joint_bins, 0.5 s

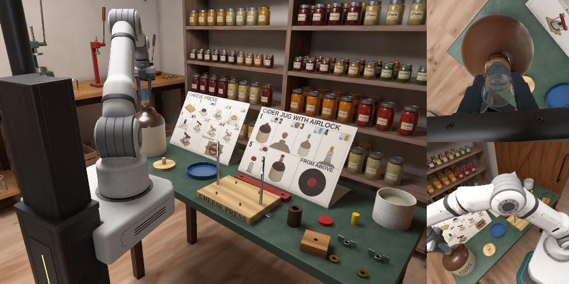R joints -36 38 69 0 73 0, 579 373 1081, 0 -1 -100, 58 -81 1, 37. Torso joints 521. Base. Camera -499 -629 1378, 81 47 -36, 50 -86 0

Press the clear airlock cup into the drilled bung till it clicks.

128 128 127 128 130 128 55 128 128 128 128
